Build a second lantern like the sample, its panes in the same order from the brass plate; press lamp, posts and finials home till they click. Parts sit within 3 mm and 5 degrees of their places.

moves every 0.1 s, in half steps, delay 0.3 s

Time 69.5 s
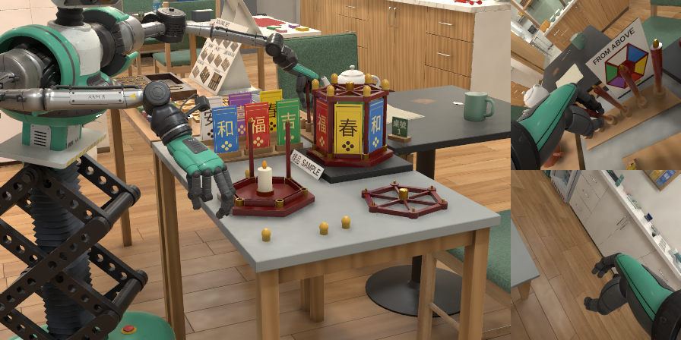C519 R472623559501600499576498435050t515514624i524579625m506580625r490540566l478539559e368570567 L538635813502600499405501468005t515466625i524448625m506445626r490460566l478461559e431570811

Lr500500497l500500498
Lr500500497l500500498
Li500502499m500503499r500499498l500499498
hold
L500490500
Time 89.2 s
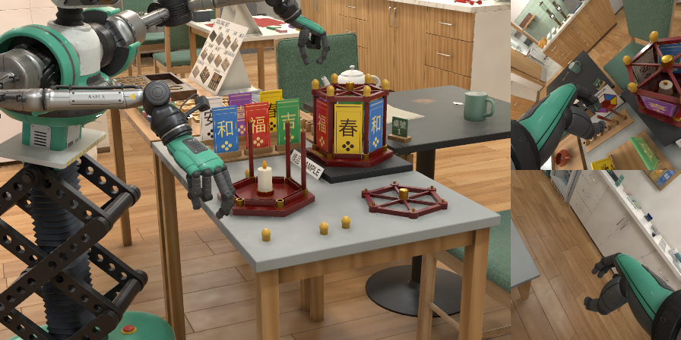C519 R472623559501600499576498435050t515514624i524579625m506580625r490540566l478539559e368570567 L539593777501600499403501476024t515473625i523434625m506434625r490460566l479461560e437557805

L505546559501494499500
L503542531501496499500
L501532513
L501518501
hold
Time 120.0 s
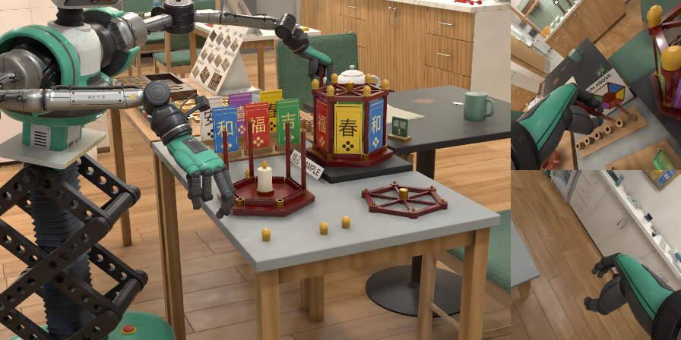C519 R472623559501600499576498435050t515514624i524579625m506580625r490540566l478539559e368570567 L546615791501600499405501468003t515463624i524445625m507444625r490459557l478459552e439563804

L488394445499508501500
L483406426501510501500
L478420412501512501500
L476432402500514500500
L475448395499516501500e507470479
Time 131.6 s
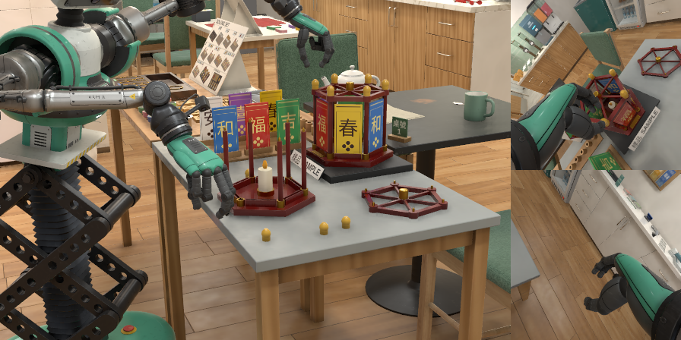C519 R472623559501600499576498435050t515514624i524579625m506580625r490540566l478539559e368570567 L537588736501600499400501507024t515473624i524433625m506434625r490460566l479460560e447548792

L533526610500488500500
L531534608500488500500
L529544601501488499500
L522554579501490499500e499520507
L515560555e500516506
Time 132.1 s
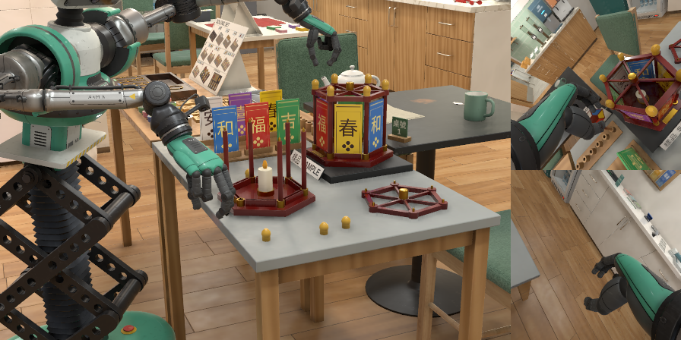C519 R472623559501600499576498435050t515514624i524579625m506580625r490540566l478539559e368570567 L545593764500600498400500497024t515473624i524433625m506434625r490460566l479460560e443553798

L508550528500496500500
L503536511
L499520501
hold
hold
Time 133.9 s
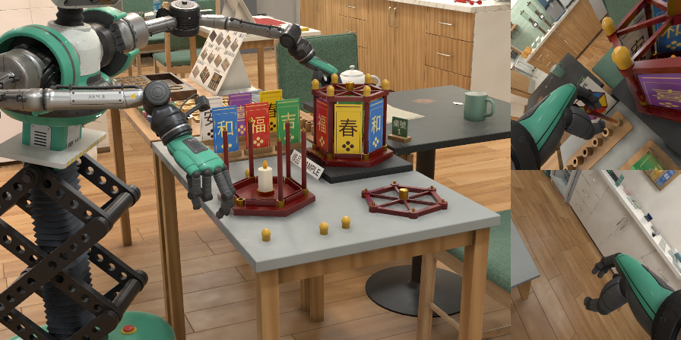C519 R472623559501600499576498435050t515514624i524579625m506580625r490540566l478539559e368570567 L549627780501600499400501491024t515473624i524433625m506434625r490460566l479460560e443564801

hold
hold
Lt500497500i500501500m500502500
Lt500495500i500503500m500505500
hold
Lt500496500i500503500m500505500
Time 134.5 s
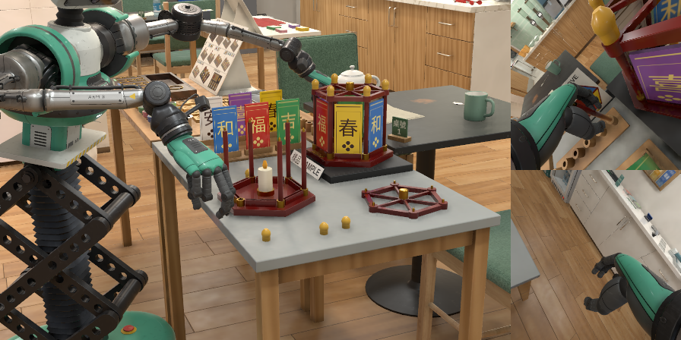C519 R472623559501600499576498435050t515514624i524579625m506580625r490540566l478539559e368570567 L549635780501600499400501491024t515473624i524433625m506434625r490460566l479460560e445567800

Lt500496500i500503500m500505500
Lt500496500i500503500m500505500
Lt500496500i500504500m500505500
Lt500496500i500504500m500505500
Lt500496500i500504500m500505500
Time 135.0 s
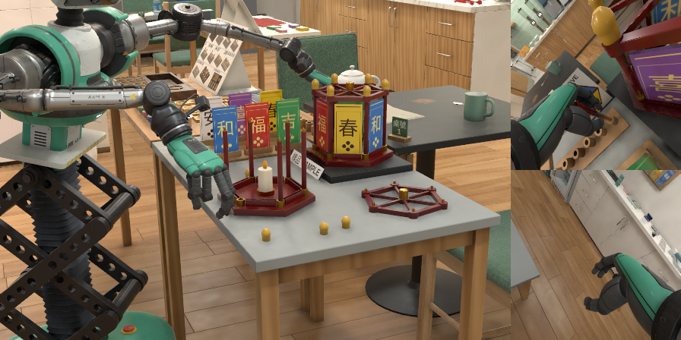C519 R472623559501600499576498435050t515514624i524579625m506580625r490540566l478539559e368570567 L549635780501600499400501491011t515466624i524438625m506442625r490460566l479460560e445567800

Lt499500500i500504500m501500500
Lt500496499i500501500m500501499
Lt501491497i499502499m500503498r500500498l500500498
Lt501490497r500500497
Lt501490497i499504498m500505498l500500497
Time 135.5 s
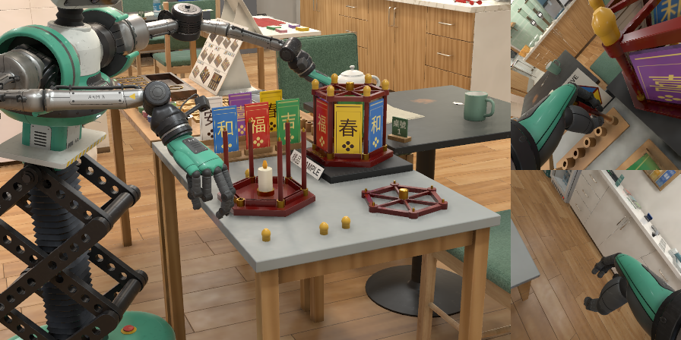C519 R472623559501600499576498435050t515514624i524579625m506580625r490540566l478539559e368570567 L549635780501600499400501491005t515464625i524442625m506446626r490460566l479460560e445567800

Lt501491497i499505498r500500497
Lr500500497l501500498
Lm499502499r500500497l501499498
hold
Lt500496499i499503499m500501500
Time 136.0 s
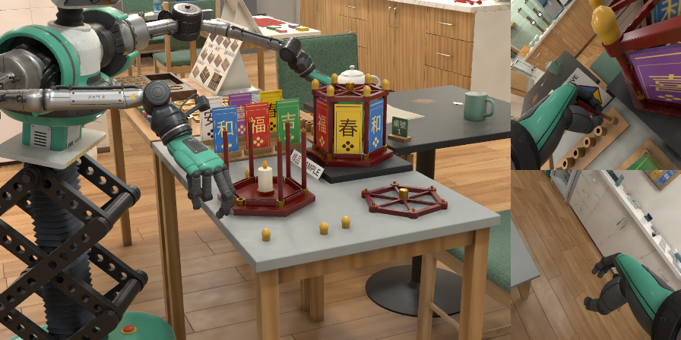C519 R472623559501600499576498435050t515514624i524579625m506580625r490540566l478539559e368570567 L549635780501600499400501491001t516461624i524441625m507449624r491460562l479460556e445567800

Lt501500500i500501500m501500500r500500501l500501501
Lt500501500i500499500m501499500
Lt500502500i500498500m500498500
L500500500t500502500i500498500m500497500
Lt500503500i500497500m500496500
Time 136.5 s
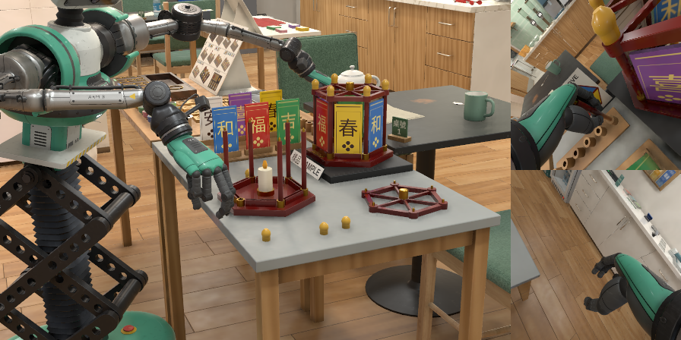C519 R472623559501600499576498435050t515514624i524579625m506580625r490540566l478539559e368570567 L549635780501600499400501491003t516462624i524440625m506449624r491460560l479460555e445567800

Lt500505500i500495500m500488501r500500502l500500502
Lt500505500i500497500m500490501
Li499500500m500494501r500500502
Li500502500r499500502l500500502
hold
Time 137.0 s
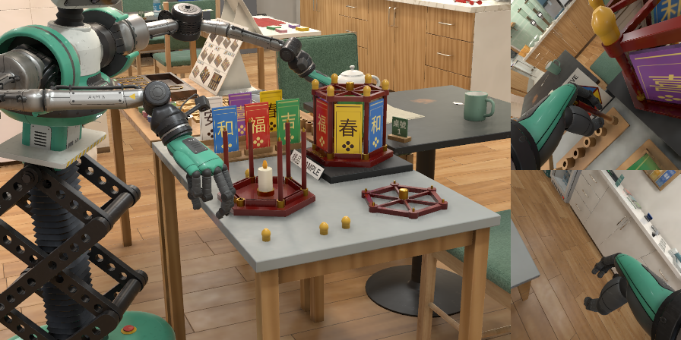C519 R472623559501600499576498435050t515514624i524579625m506580625r490540566l478539559e368570567 L549635780501600499400501491011t515466624i524436625m506443624r491460562l479461556e445567800

L500498497r500500502
L500498494l500500501
hold
hold
hold
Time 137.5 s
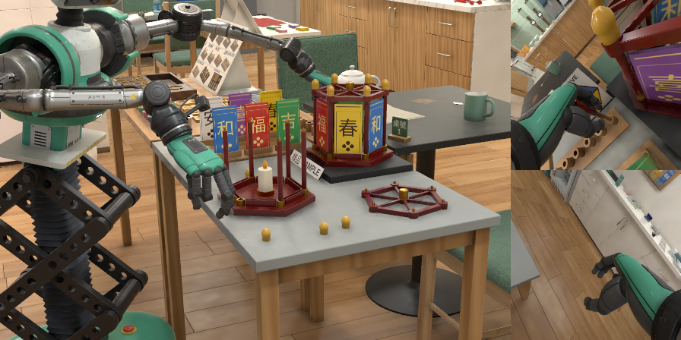C519 R472623559501600499576498435050t515514624i524579625m506580625r490540566l478539559e368570567 L549635780501600499400501491018t515469624i524437625m506437625r490460565l479461559e445567800

Lt500495500i500505500m500505500
hold
L500500500t500495500i500505500m500506500
Lt500495500i500505500m500506500
Lt499500500i500505500m500501500
Li500506500
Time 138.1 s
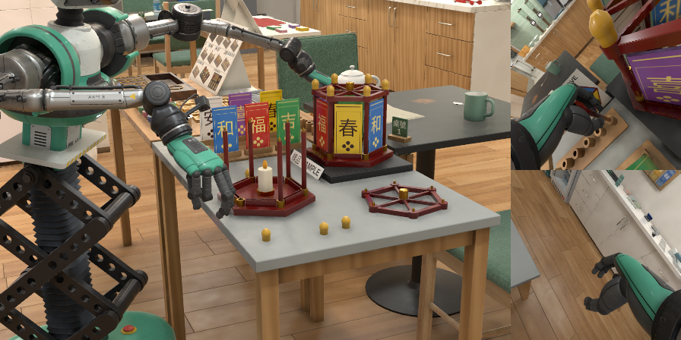C519 R472623559501600499576498435050t515514624i524579625m506580625r490540566l478539559e368570567 L549635779501600499400501491009t515465624i524441625m506441626r490460566l478461559e445567800

Lt500496499i499501500m500503499
Lt501491498i499502499m500506498r500499499l501500499
Lt501489497i499502498m499507497r500500497l501500497
Li499503498
Lt500492498r500500497l500500497
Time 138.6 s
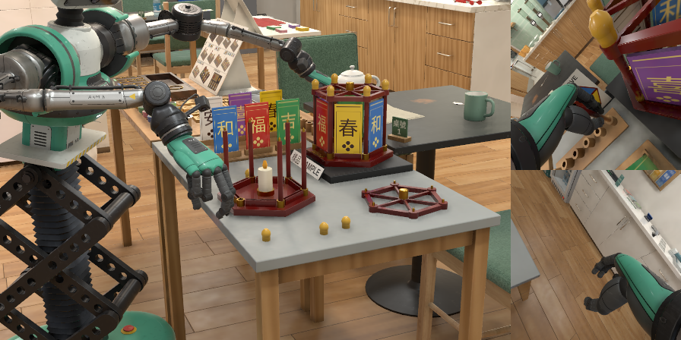C519 R472623559501600499576498435050t515514624i524579625m506580625r490540566l478539559e368570567 L550635779501600499400501491005t515464625i524447626m507443626r490460566l478461559e445567800

Lt499494498i500502499m500506498r500500497l500500498
Ll500500498
Li500502500m500505498r499499498l500499498
Lt499493498
L500496500
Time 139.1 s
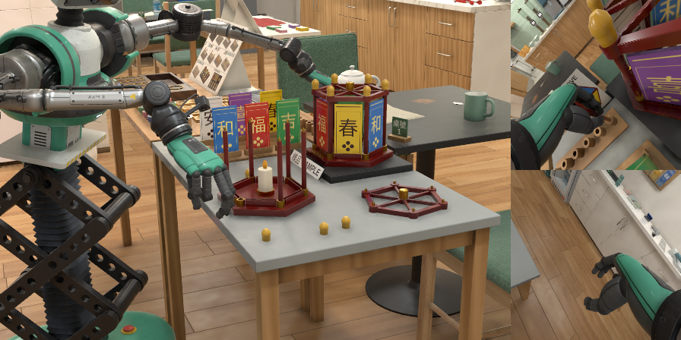C519 R472623559501600499576498435050t515514624i524579625m506580625r490540566l478539559e368570567 L550635779501600499400501491003t516463625i524447625m506443626r491460561l479460555e445567800

L500482500r500499499l500500499
L500464500m500506498
L499446501t499492498r500499499
L500434500r500499499l500499499
L500420497
L499406493i499502499r500499499e493470501
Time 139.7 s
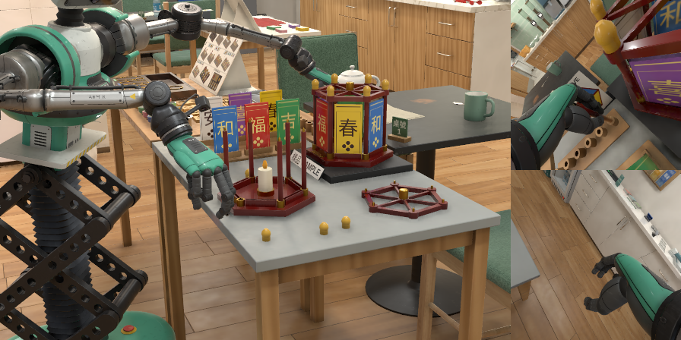C519 R472623559501600499576498435050t515514624i524579625m506580625r490540566l478539559e368570567 L550632779501600499400501491003t516463625i524447625m506443626r490459559l478460553e444566800

L494394489m500506497e494464500
L492388480t499492497e493462496
L485388467500502500500t499491497m499507497r500500499e497464494
L480392457l501500499e496466493
L476400445501504501500e500466489
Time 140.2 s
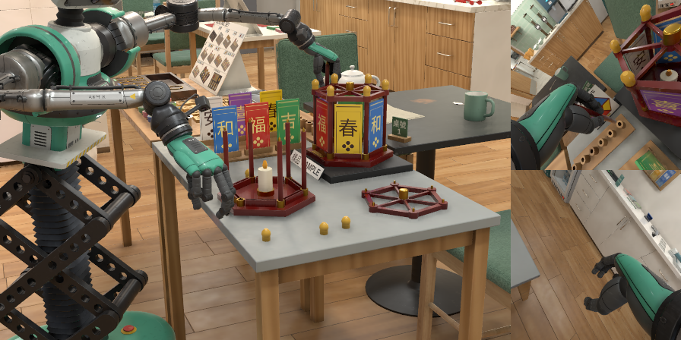C519 R472623559501600499576498435050t515514624i524579625m506580625r490540566l478539559e368570567 L549611778502600499400501491003t516463625i523447625m507443627r490457558l478459552e442560801

L471408433r500499499l500500499e499466487
L464420423499504501500e499466487
L459430416499504501500
L458440409499506501500
L455452404501506501500
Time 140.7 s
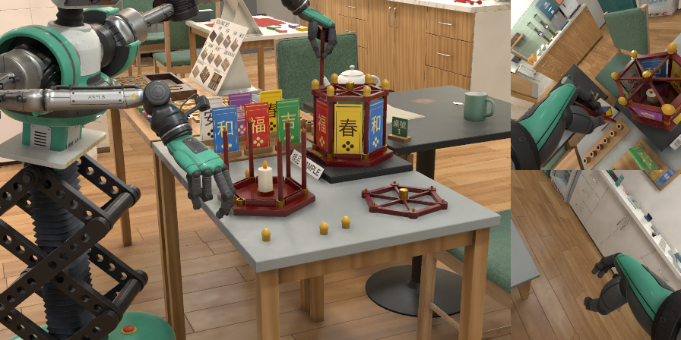C519 R472623559501600499576498435050t515514624i524579625m506580625r490540566l478539559e368570567 L544585767502600499400501493003t516463625i523447625m506444626r490457557l478459551e441552799

L455462401501506501500
L452470398500506500500t498491497e509472475
L451480396499506501500e509470472
L450488395499506501500e510470468
L450496395499506501500e513474465
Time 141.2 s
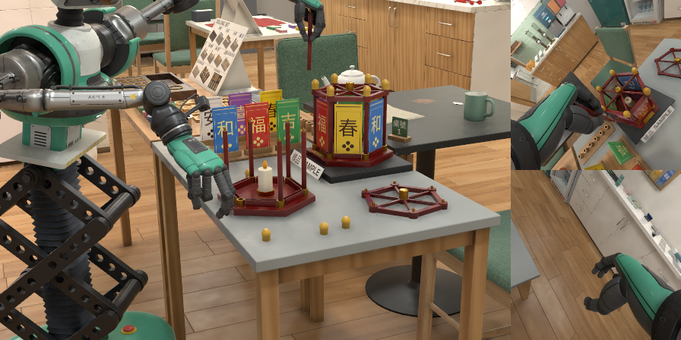C519 R472623559501600499576498435050t515514624i524579625m506580625r490540566l478539559e368570567 L533571744501600499400501498003t516463625i523447625m506444626r490457556l478459551e442545795

L450504395500506500500e516478462
L451508394500506500500e517478458
L451514394499506501500e520480452
L451520396499506501500e520482449
L451524399500506500500e520484446
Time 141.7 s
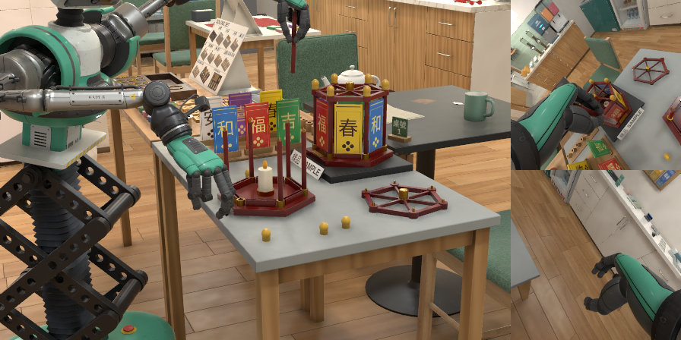C519 R472623559501600499576498435050t515514624i524579625m506580625r490540566l478539559e368570567 L521569721501600499400501502002t516463625i523447625m506444626r490457556l478459551e445538787

L451530399500506500500t497491497m500507496e520486441
L452534401499506501500e519488439
L452542401499506501500
L454544402500506500500
L455552406500506500500
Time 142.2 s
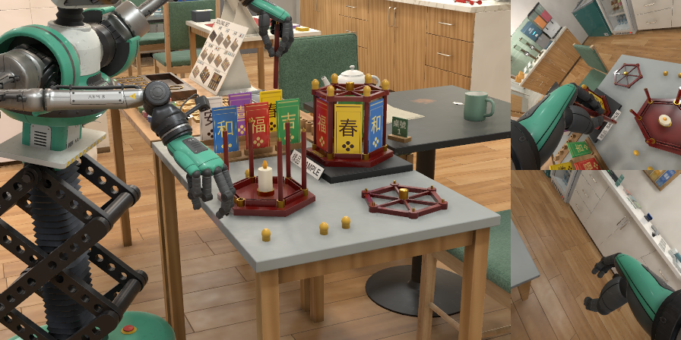C519 R472623559501600499576498435050t515514624i524579625m506580625r490540566l478539559e368570567 L509573695501600499400501507002t516463625i523447625m506444626r490457556l478459551e450533774

L457556408e515502427
L458562412499504501500e513506425
L459568416500504500500e512512424
L464576423500506500500e513522428
L466584429e510526431
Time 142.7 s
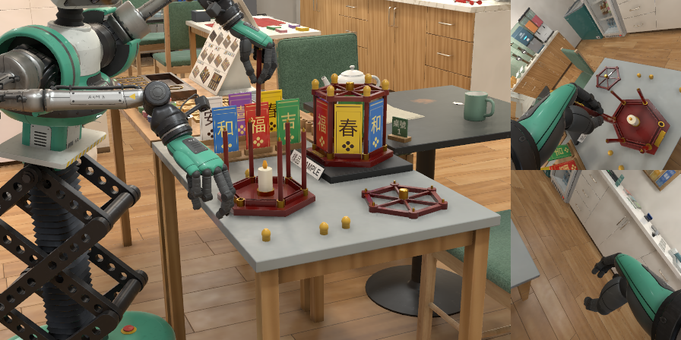C519 R472623559501600499576498435050t515514624i524579625m506580625r490540566l478539559e368570567 L496586668500600499401500512002t515463624i523447625m506443626r490457556l478459551e454533756

L471590439497504500500
L475596452
L483592469499502499500
L492582483e507532470
L497560494
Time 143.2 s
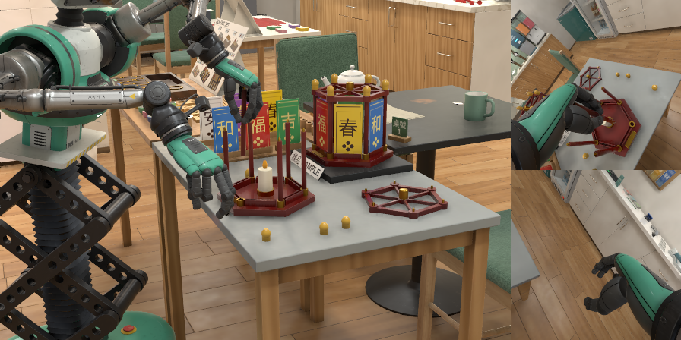C519 R472623559501600499576498435050t515514624i524579625m506580625r490540566l478539559e368570567 L487606649499600499401499516002t515463624i523447625m506443626r490457556l478459551e457538737

L497540500
L499516501
hold
hold
hold
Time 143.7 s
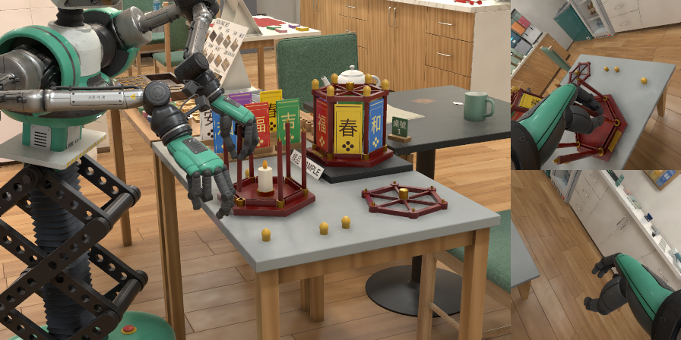C519 R472623559501600499576498435050t515514624i524579625m506580625r490540566l478539559e368570567 L484624645500600499401500516002t515463624i523447625m506443626r490457556l478459551e459546730

hold
L503506500
L504512499
L503512500
L500508500
L499506501i500501500m500508496
L500506500
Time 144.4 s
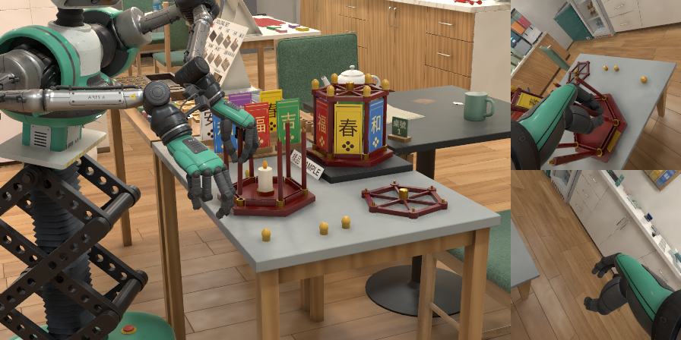C519 R472623559501600499576498435050t515514624i524579625m506580625r490540566l478539559e368570567 L485626645500600499401500517002t515463624i523447625m506443626r490457556l478459551e459547730

L500508500
L500510500
L494512500503500500500
L491510503504500499500
L493506501504500499500
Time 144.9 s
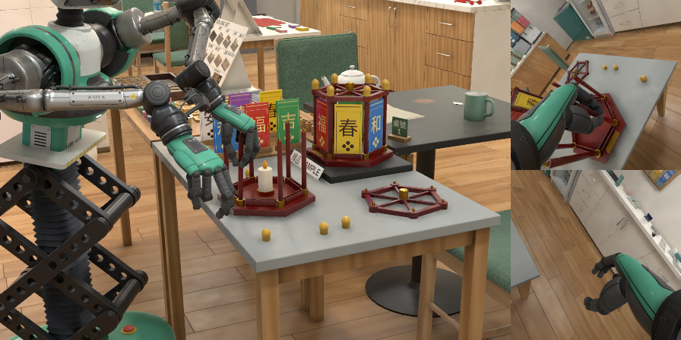C519 R472623559501600499576498435050t515514624i524579625m506580625r490540566l478539559e368570567 L485628645500600499401500516003t515463624i524447625m507443626r490457556l478459551e460549729

hold
hold
hold
hold
hold
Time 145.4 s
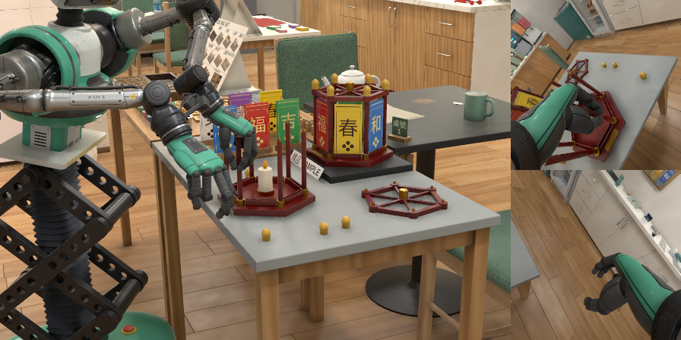C519 R472623559501600499576498435050t515514624i524579625m506580625r490540566l478539559e368570567 L484630645500600501401500516003t515463624i524447625m507443626r490457556l478459551e460549728

L499500501
hold
Lt499491497
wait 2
L499506501
L499514501
L497518500
L499518499
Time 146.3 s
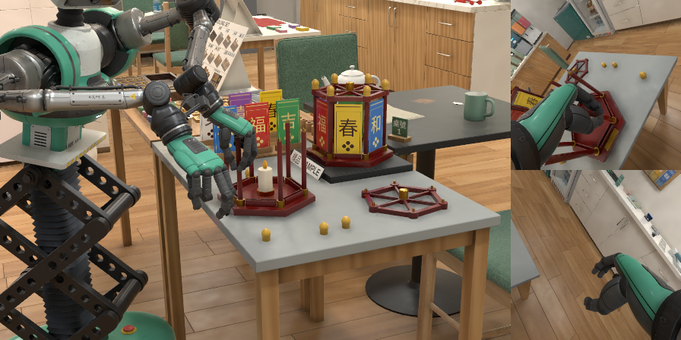C519 R472623559501600499576498435050t515514624i524579625m506580625r490540566l478539559e368570567 L484630645500600501401500516003t515463624i524447625m507443626r490457556l478459551e460549728

L499520499e508526503
L499524501e510530504
L499524501
L499524501
L499522501
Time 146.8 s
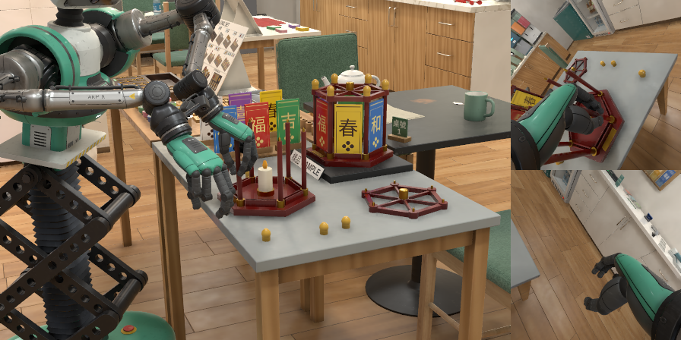C519 R472623559501600499576498435050t515514624i524579625m506580625r490540566l478539559e368570567 L484634645501600501401500517003t514463624i524446625m507444625r490457556l478459551e460552727

L499518501501502501500
Lt502490497i499503498m500505498
hold
hold
L497522500
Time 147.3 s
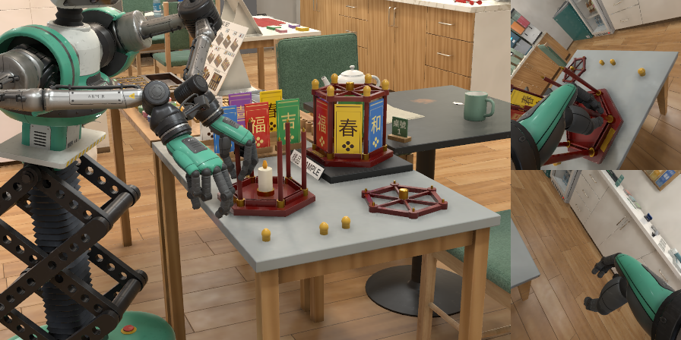C519 R472623559501600499576498435050t515514624i524579625m506580625r490540566l478539559e368570567 L484636645500600501401500517003t514464624i524446625m506445625r490457556l478459551e461555728

L497526500
hold
hold
hold
L497514500t502484495i499505499m499507498
L497504500t503479492i498508497m499510496
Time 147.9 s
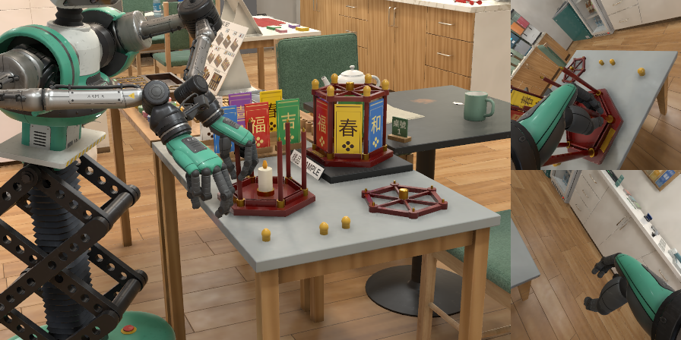C519 R472623559501600499576498435050t515514624i524579625m506580625r490540566l478539559e368570567 L484636645501600501401500517003t514464625i524447624m507445625r490457556l478459551e461555728

L497496500t503479492
L499490501m499511495
hold
Lt502481493m499510495
Lt502479492i498509496m499511494
hold
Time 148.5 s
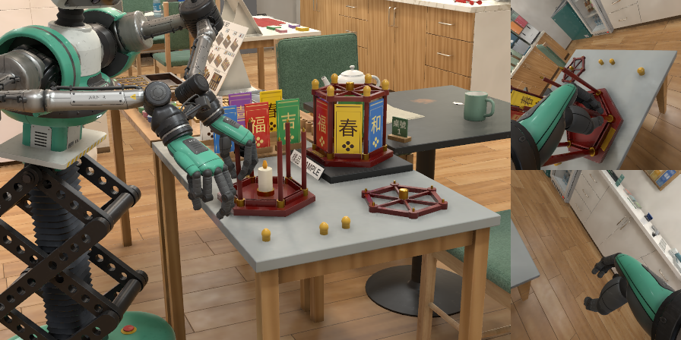C519 R472623559501600499576498435050t515514624i524579625m506580625r490540566l478539559e368570567 L484636645499600501402499517002t515463624i524447625m506445626r490457556l478459551e461555728

L499492499m500510495
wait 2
L499492499t500489496i498505498m500504498
Lt499500500i500501500m499500500
Lt500501500i500499500m499499500
Lt500501500i500499500m500499500
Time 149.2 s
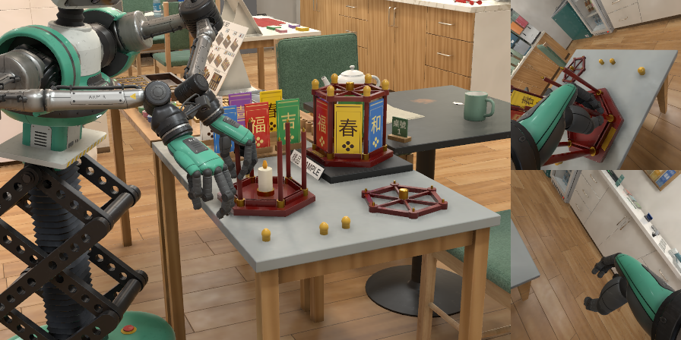C519 R472623559501600499576498435050t515514624i524579625m506580625r490540566l478539559e368570567 L484635645500600502401499517001t516463625i524446625m506447625r490457556l478459551e461555728

Lt500502499i500498499m500498499
Lt500503500i500497500m500498499
Lt500507500i500490500m500491499r500502503l500501501
Lt500507500i500490500m501489500r500501503l501502505
Li499493500r500502506l500501504
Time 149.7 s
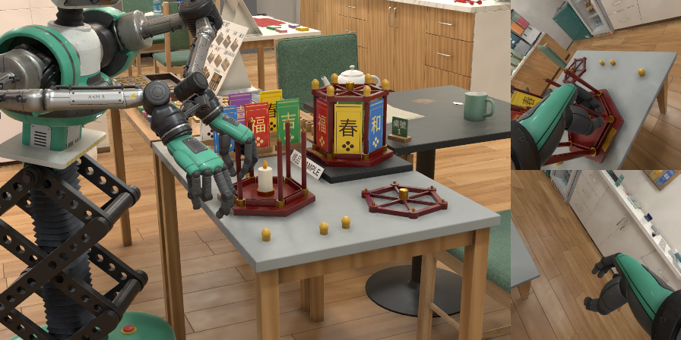C519 R472623559501600499576498435050t515514624i524579625m506580625r490540566l478539559e368570567 L484634645500600501401500517007t515465624i524444625m505443625r490457556l478459551e461554728

Lm501497501r500501504l500501503
Lr500500504l500500502
Lm500501500r500500502
Lr500500502l501500502
Lr500500502
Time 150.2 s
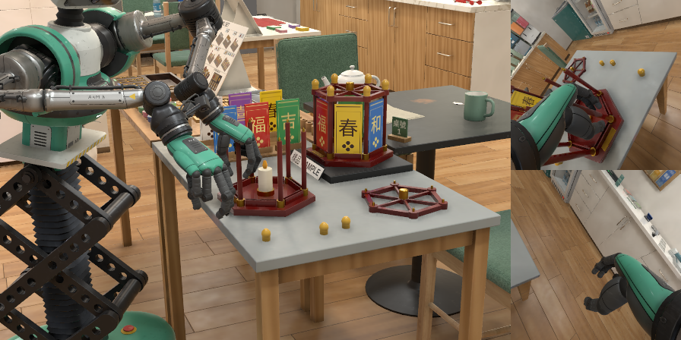C519 R472623559501600499576498435050t515514624i524579625m506580625r490540566l478539559e368570567 L484634645500600501401500517024t515472624i524434625m506432625r490459562l478461556e461554728

Lr500500502l500500502
Lr500501501l500500502
Lr500501501
L500498500
L500486500
L500470500
L500456500e494474506
L499452501
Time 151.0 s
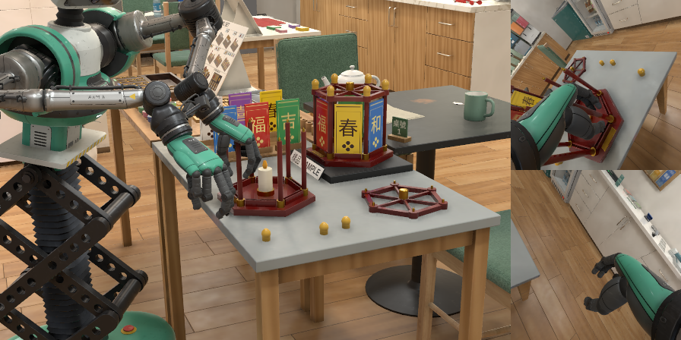C519 R472623559501600499576498435050t515514624i524579625m506580625r490540566l478539559e368570567 L484634645500600501401500517024t515473624i523434625m506433625r490460566l478461559e461554728

L499458501
L500470500
hold
hold
L500498500
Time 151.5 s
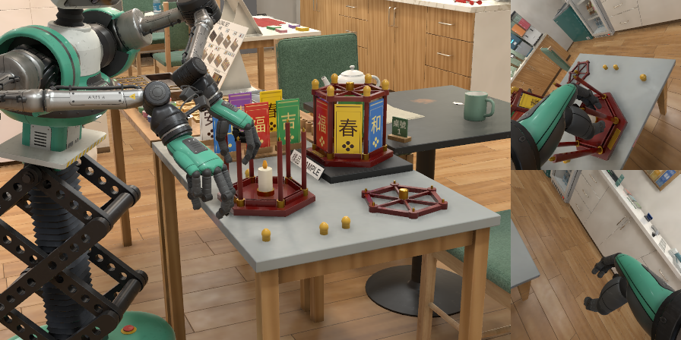C519 R472623559501600499576498435050t515514624i524579625m506580625r490540566l478539559e368570567 L483625645500600501402500517024t515473624i523434625m506433625r490460566l478461560e460550730

hold
hold
R499494501e500490500 L499494501e506512506
R499478501e499466501 L497480500e513534516
R499458501e500428503 L497460500e511544520
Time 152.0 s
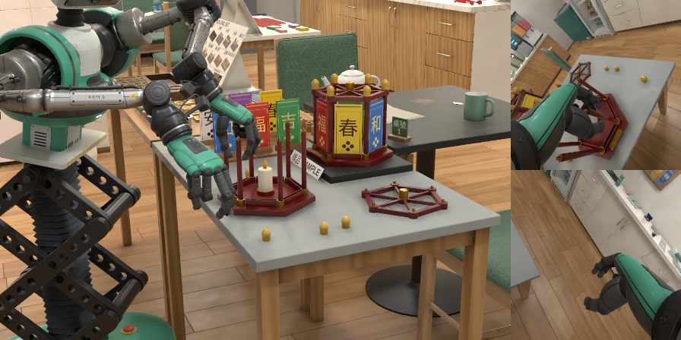C519 R472623559501600499576498435050t515514624i524579625m506580625r490540566l478539559e368570567 L484623645500600501402500517024t515473624i523434625m506433625r490460566l478461560e460549730

R499444501499500499500e501398507 L499446501499500499500e504542518
R497440500e503390509 L499442501e496536513
R497442500e504398510 L499446501e490536507
R500450500e507408510 L499452499e484536501
R501462499501500501500e510416510 L500464497e480536497
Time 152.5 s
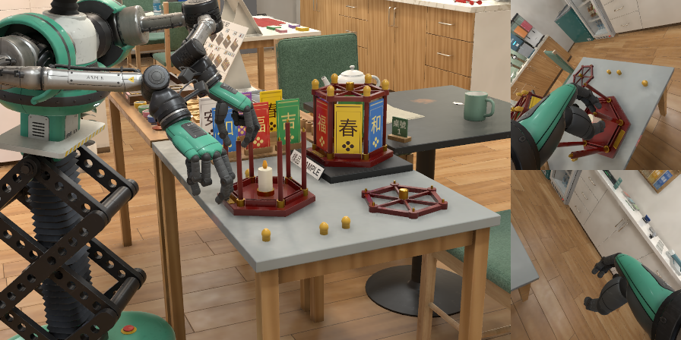C519 R472616559502600498576498435050t515514624i524579625m506580625r490540566l478539559e368558567 L484616645500600501402500517024t515473624i523434625m506433625r490460566l478461560e462556734

R501480499e511438509 L500480497501500501500e479544493
L500496500e483548494
Le492534497
L500502500
hold
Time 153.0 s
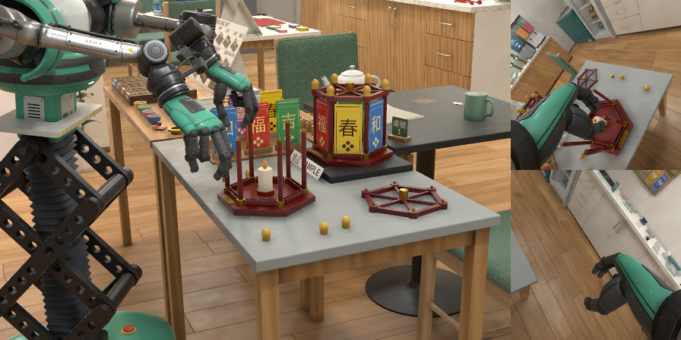C519 R472604559501600499576498435050t515514624i524579625m506580625r490540566l478539559e370536569 L483604645500600501401500517024t515473624i523434625m506433625r490460566l478461560e458564734

hold
R499498501
Lt500503501i500495502m500503498
Lt500514502i498483503m499515488
Lt500528501i497470501m499523469
Lt500533498i494470497m500517462
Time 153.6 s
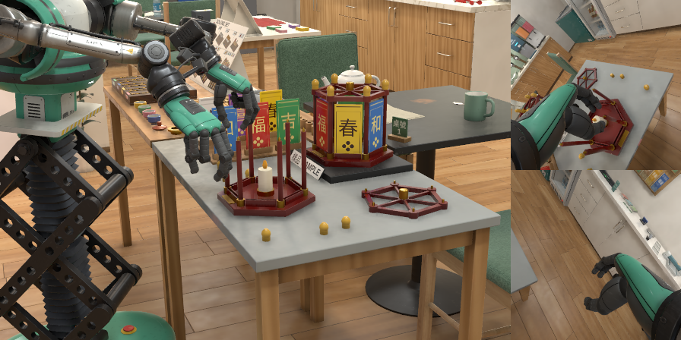C519 R472605559501600499576498435050t515514624i524579625m506580625r490540566l478539559e370535570 L484605645500600502401500517024t515473624i523434625m506433625r490460566l478461560e457569734

R500498500 Lt500525497i494479496m501506469
Li495490497m501502483
hold
Lm500500495
L500498503t500495501i499502501
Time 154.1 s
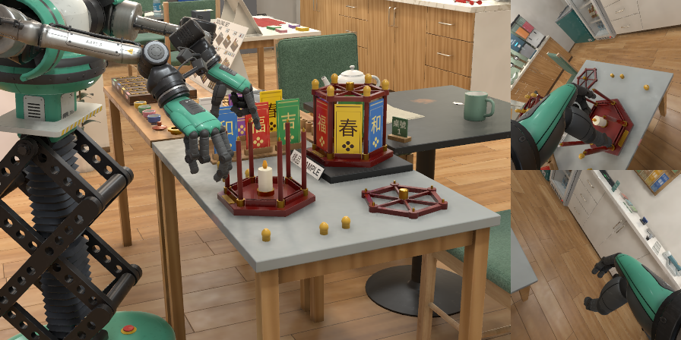C519 R472605559501600499576498435050t515514624i524579625m506580625r490540566l478539559e370536570 L484605645500600502401500517065t515507624i518398625m506456584r490460566l478461560e457569734

L506500517t500489501i500507501
L511500537t500485501i500511501
L518502564500504500500t500488500i500513501
L524500586499508501500t500489500i500513500
L529500603499512501500t500488500i500512500e501502612
